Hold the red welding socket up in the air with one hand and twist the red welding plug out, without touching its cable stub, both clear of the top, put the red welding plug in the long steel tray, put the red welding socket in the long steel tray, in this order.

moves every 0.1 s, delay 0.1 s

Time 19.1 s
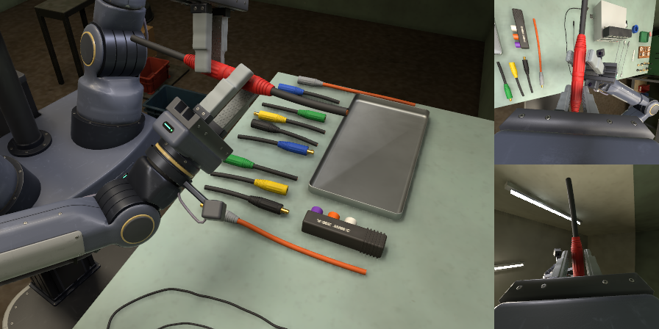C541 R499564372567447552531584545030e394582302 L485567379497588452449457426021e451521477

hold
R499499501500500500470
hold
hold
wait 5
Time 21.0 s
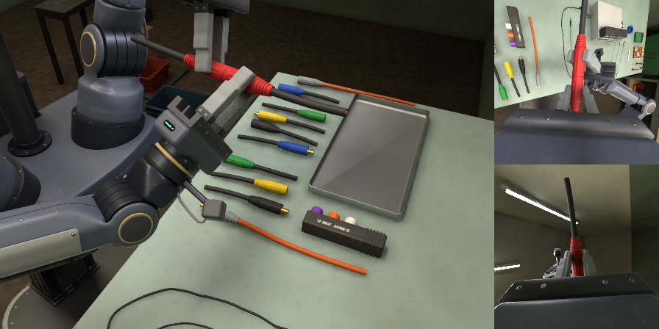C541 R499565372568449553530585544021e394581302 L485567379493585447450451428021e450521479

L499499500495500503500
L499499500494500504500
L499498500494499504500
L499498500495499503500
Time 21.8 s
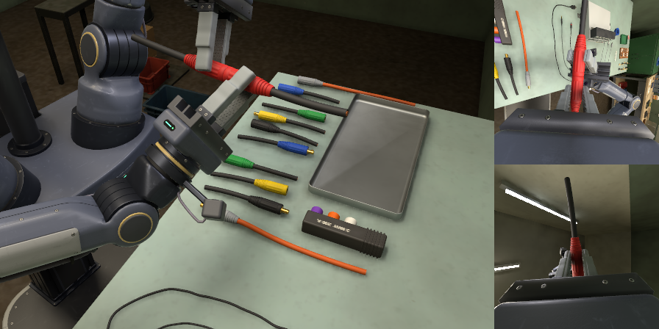C541 R500565372568449553530585543021e394581302 L485567379487577438454440434021e449522481

L499498499494500503500
L499499500494499504500
L500499500
L500499500498500501500
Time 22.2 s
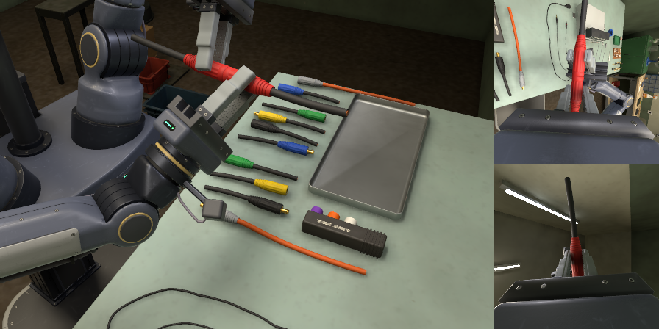C541 R500564372568449553530585544021e394581302 L485567379485573434457435438021e448522482

hold
hold
L499499500496500503500
L499499500492500505500
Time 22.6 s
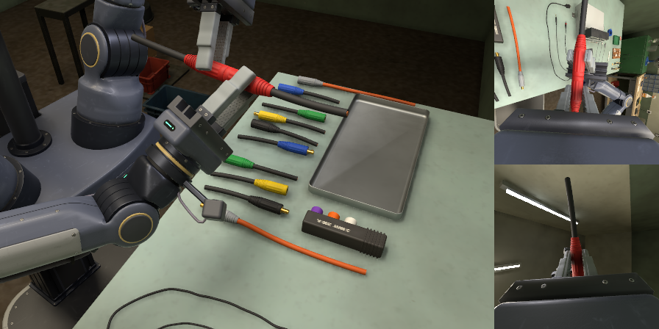C541 R500564372568449552530585544021e394581302 L485567379484572433457433439021e449522482

L500498499490500507500
L500498499489499508500
L500498499488499508500
L500498499488499508500
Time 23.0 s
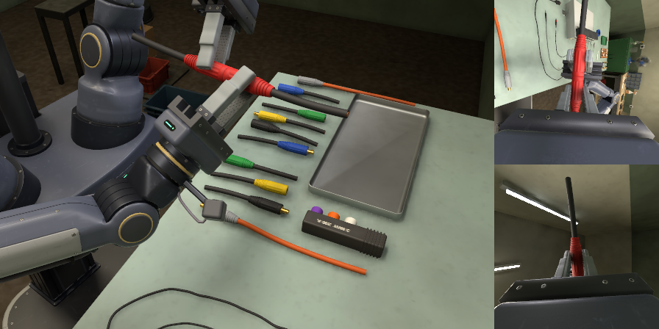C541 R500564372568449552530585544021e394581302 L485567379477560423465422449021e448522483

L500498500489500507500
L501498500490500506500
L500498499491499506500
L500498499493499505500
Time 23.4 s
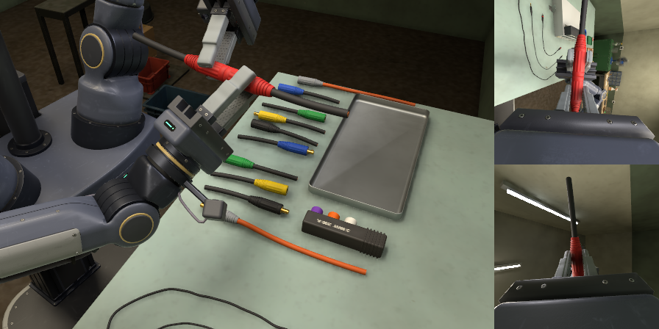C541 R500564372568448552530585544021e394581302 L485566378472547416473412460021e448522483

L500498499494499503500
L500498500495500503500
L500498500495500503500
L500498500495499502500
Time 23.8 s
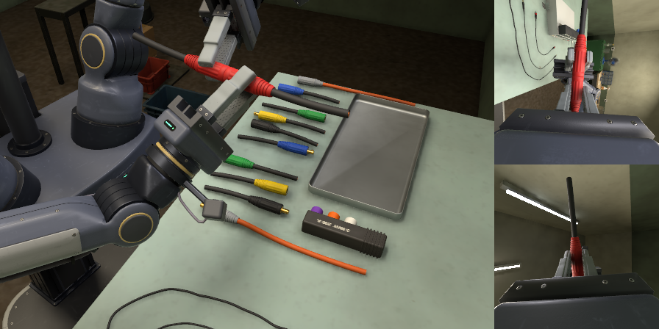C541 R500564372568449552530585544021e394581302 L485566378470541414476409465021e449522483

L500498499495499502500
L500498499496500502500
L500498499496500503500
L500498500495500503500
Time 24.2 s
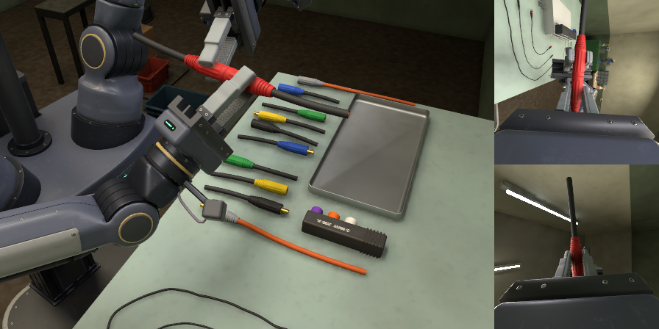C541 R500564372568449552530585544020e394581302 L485566378470537412479408468021e449522483

L500498500495500503500
L500498500495499502500
L500498499496499502500
L500498499496500503500
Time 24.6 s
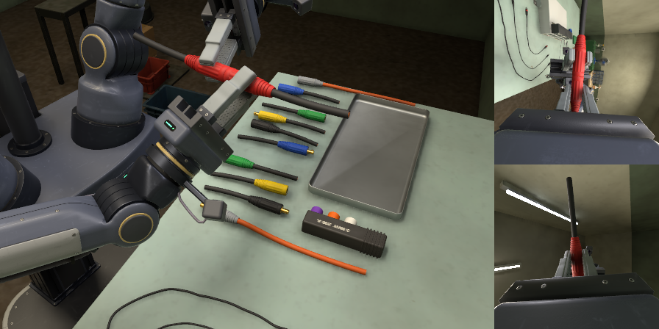C541 R500564372568449552530585544020e394581302 L485566378469532410482406473021e450522483

L500498499495500503500
L500498500495500503500
L499498500496500502500
L499498499496500502500
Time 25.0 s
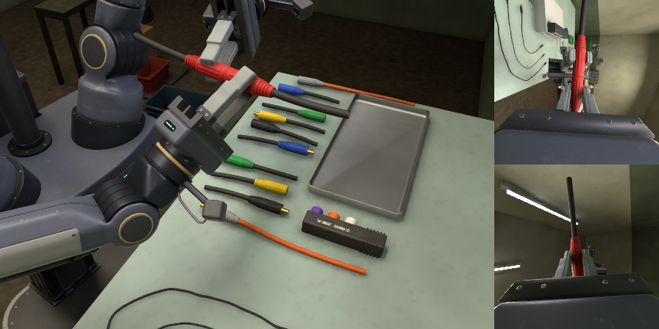C541 R500564372568449552530585544020e394581302 L485566378468527409485404477021e451522482

L499498499495500503500
hold
L500498499497500502500
hold
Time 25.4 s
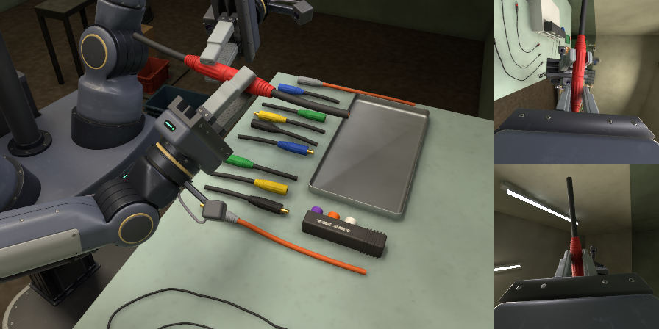C541 R500564372568448552530585544020e394581302 L485566378467523408487403480021e451522482

hold
L499498500495499503500
L498497500491499505500
L498497500489500507500
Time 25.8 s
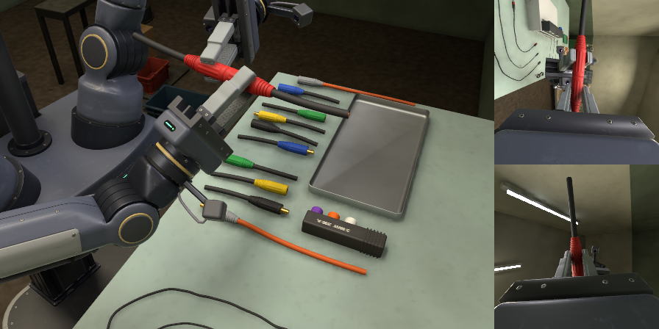C541 R500564372568448552530584544020e394581302 L485566378467517407490402486021e452523482

L498497500488500508500
L498498500489500507500
L497498500491500506500
L497498500493501504500
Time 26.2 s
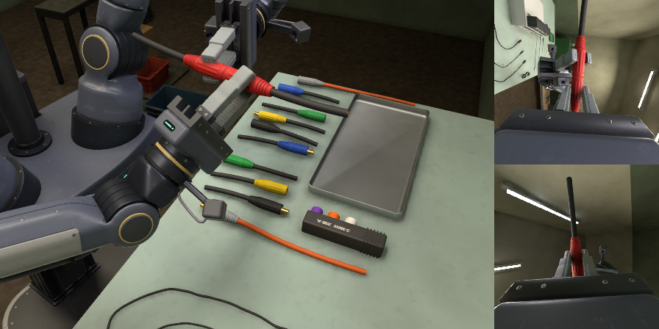C541 R499564372568448552530584544020e394581302 L485566379467501406500400499021e456524480

L498497500495501503500
hold
L498498500497501502500
hold
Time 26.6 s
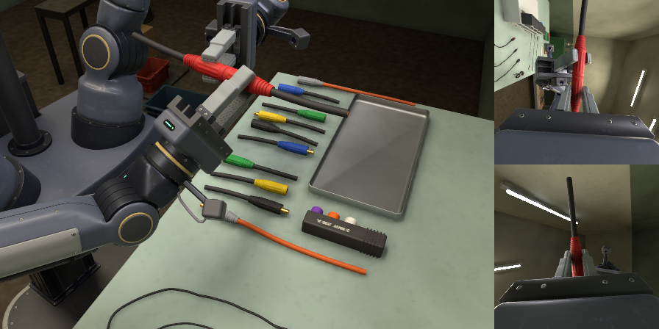C541 R499564372568448552530585544020e394581302 L485565379467497406502400502021e457524480

L498498499496500502500
hold
L498497500497500502500
L498497500497501502500
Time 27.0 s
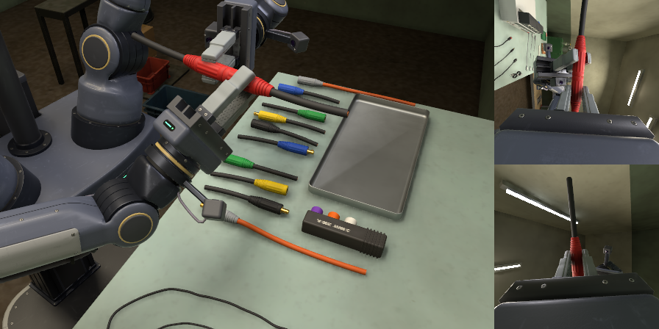C541 R499564372568449552530585544021e394581302 L485565378467495406504400504021e458524480

L498498500496501502500
hold
L498498500496500501500
L498497500496500502500
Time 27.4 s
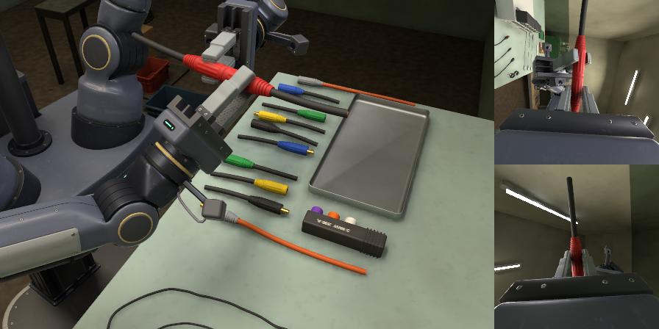C541 R499564372568449553530585544021e394581302 L485565379467492406505400507021e459524479

hold
L498497500497501502500
L498497500496501502500
hold
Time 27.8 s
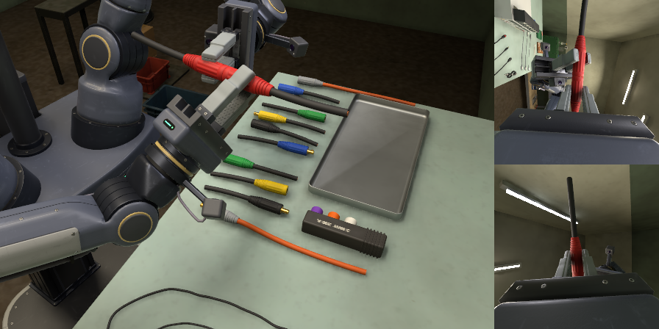C541 R499564372568449552530585544021e394581302 L484565379467489406507401509021e459525479

L498498499496500502500
L498497500494500503500
L498497500492500504500
L499497500490501506500
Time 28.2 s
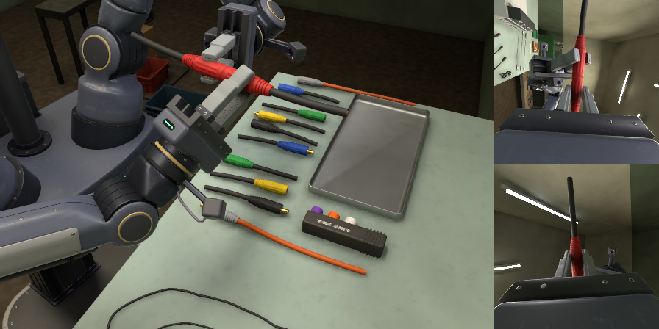C541 R499564373568448552530585544021e394581302 L484565379468483407510402514021e461525478

L498497501489501507500
L498497501488500508500
L498497501487500508500
L499497501488500507500
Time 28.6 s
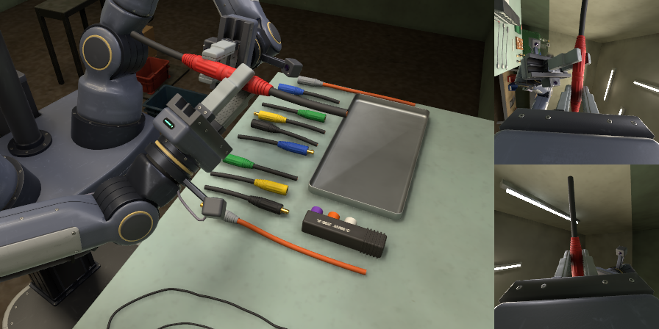C541 R499564373568448553530584544021e394581302 L484565379471466410521406529021e468528475

L499497501489500507500
L498497501490500506500
L498497501491500505500
L498497501493501503500
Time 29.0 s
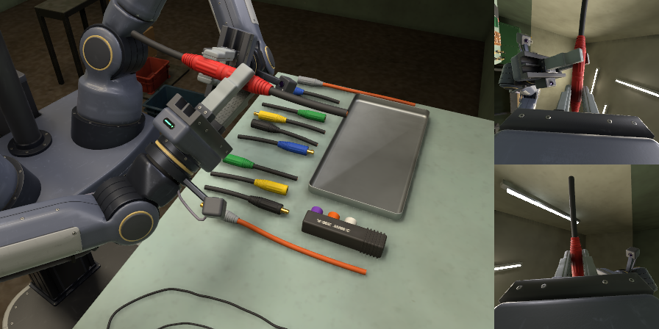C541 R499564373567448552530584545021e394581302 L484565379475453415528413540021e474532472

L498497501494501502500
L498497501495500502500
L498497501495500502500
L499497501495500502500
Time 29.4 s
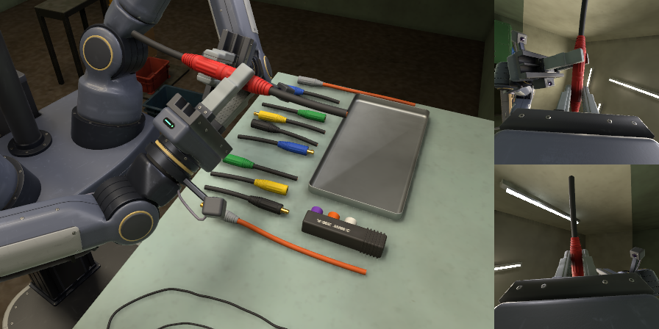C541 R499564373567448553530584544021e394581302 L484565379477448418531416544021e477533471

L499497501495500502500
L499497501495500502500
L498497501495500502500
L498497501495501502500
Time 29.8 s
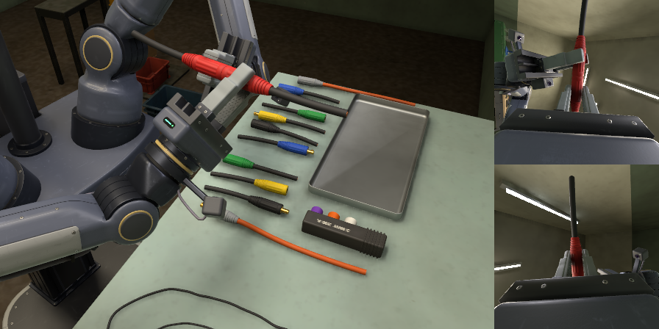C541 R499564373568448553530585544021e394581302 L484564379478445420533418547021e479535470

L499497501495501502500
L499497501495500502500
L499497501494500502500
L498497501494500502500
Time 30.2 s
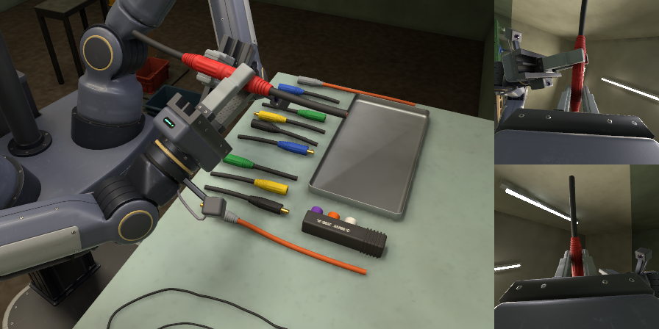C541 R499564373568449553530585544021e394581302 L484564379479441422535421550021e481536469

L499497500495500502500
hold
hold
L498497501497500500510
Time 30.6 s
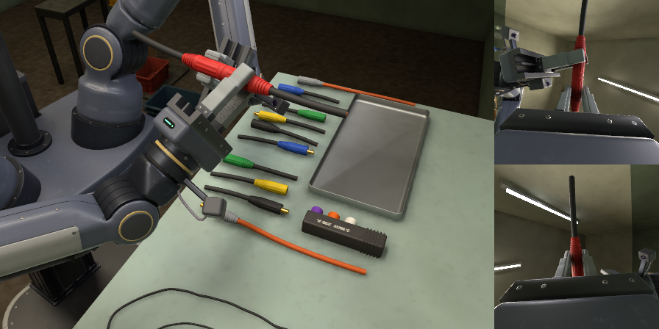C541 R499564373567448553530584544021e394581302 L484564379480439423537423552021e482537468

hold
hold
hold
hold
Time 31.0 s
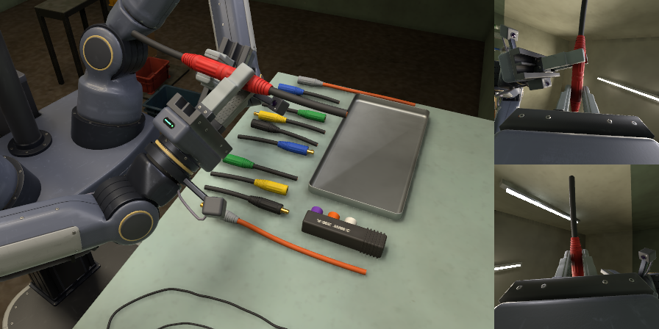C541 R499564373567448552530584545021e394582302 L484564379480438424537424553031e482537468

hold
hold
Le507507509
Le512513518
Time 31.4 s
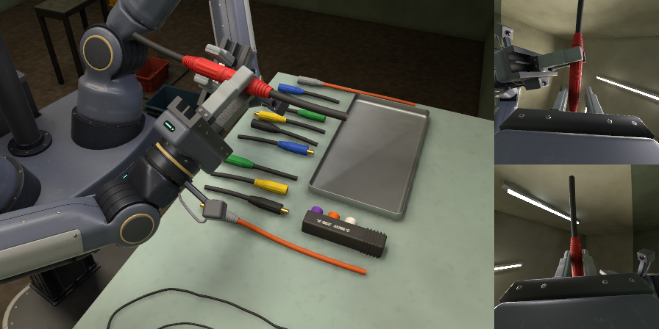C541 R499564372567448552531584545021e394582302 L484564379480437425537424554031e483538469

Le514516522
Le515518522
Le515520523
Le514522523
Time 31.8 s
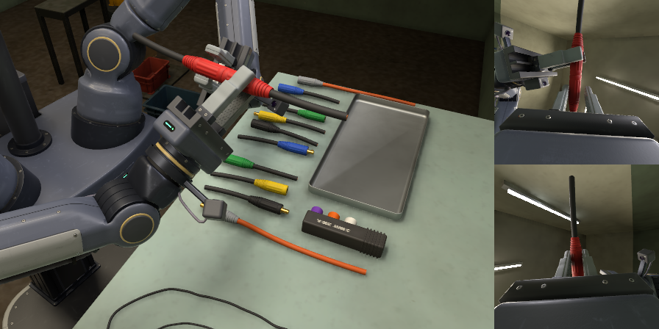C541 R499564372567448552531584545021e394582301 L484564379481437425537424554031e489546478

Le514525523
Le514528523
Le513530522
Le513533521
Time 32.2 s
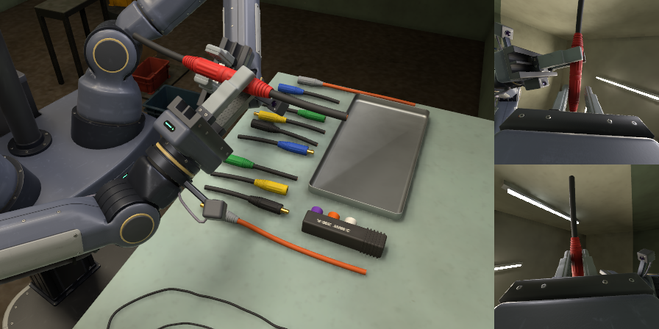C541 R499564372567448552531584545021e394582301 L484564379481437425537424554031e495557488

Le513537521
Le512540519
Le511543517
Le509544515
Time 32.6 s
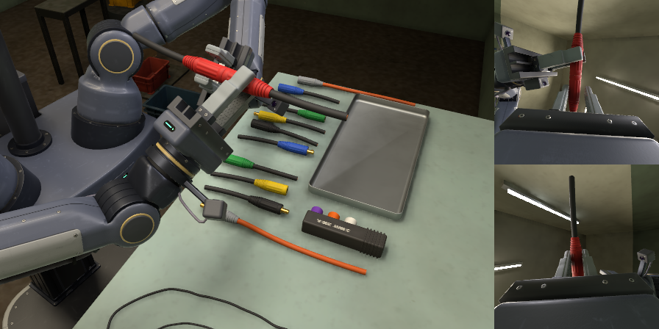C541 R499564372567448552531584545021e394582301 L484564379480437425537424554031e500574496

Le508548513
Le506548509
Le504547507
Le503548504
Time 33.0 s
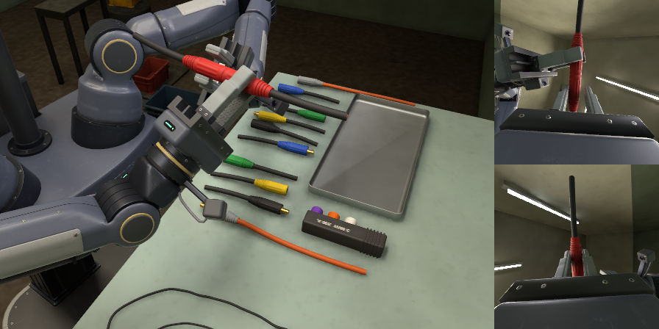C541 R499564373567448552531584545021e394582301 L484564379481437425537424554031e502594501

Le500549500
Re501502499 Le500548497
L499501502e497538498
L502506508e494521506
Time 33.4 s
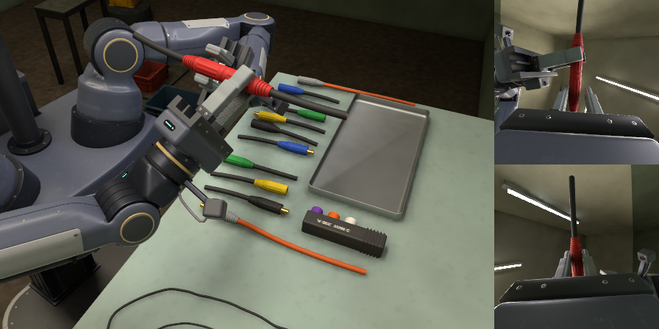C541 R500565373568448552531584545021e394583301 L484564379481437425537424554031e502614500

L503509514
L502513516
L502511514499496495500
L501506508495484480500
